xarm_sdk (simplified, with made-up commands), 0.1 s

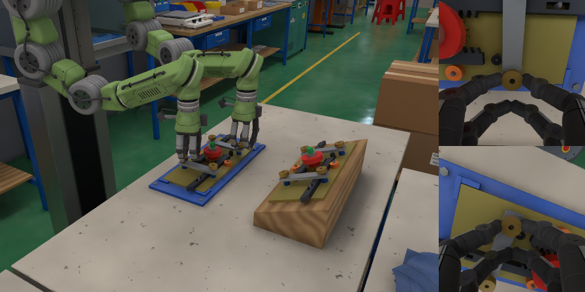R 487 -78 57, 0 0 -100, -38 93 0, 18, tips 18 -17 146, 18 17 146, -18 5 142, -18 -5 142. L 589 75 57, 0 0 -100, -1 100 0, 18, tips 18 17 146, 18 -17 146, -18 -6 144, -18 5 144. Base. Camera 1057 -898 598, -44 77 -45, 87 50 0
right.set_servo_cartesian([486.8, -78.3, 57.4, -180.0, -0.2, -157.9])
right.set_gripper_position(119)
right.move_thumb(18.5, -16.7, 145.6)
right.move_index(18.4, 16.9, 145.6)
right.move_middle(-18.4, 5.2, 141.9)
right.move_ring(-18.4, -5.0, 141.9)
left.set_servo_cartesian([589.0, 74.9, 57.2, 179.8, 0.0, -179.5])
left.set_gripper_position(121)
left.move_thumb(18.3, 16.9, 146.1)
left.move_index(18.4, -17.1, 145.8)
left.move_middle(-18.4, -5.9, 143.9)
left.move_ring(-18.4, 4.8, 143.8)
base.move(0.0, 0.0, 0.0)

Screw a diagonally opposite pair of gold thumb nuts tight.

right.set_servo_cartesian([488.0, -86.3, 56.7, -180.2, 0.2, -187.4])
right.set_gripper_position(18)
right.move_thumb(18.7, 6.1, 134.7)
right.move_index(18.4, -15.6, 128.7)
right.move_middle(-18.4, -14.6, 130.7)
right.move_ring(-18.4, 14.7, 130.7)
left.set_servo_cartesian([586.3, 65.6, 56.4, 179.9, -0.1, -209.0])
left.set_gripper_position(20)
left.move_thumb(18.3, 2.9, 141.1)
left.move_index(18.4, 2.9, 137.8)
left.move_middle(-18.4, 8.1, 136.9)
left.move_ring(-18.4, -8.2, 136.8)
base.move(0.0, 0.2, 0.0)
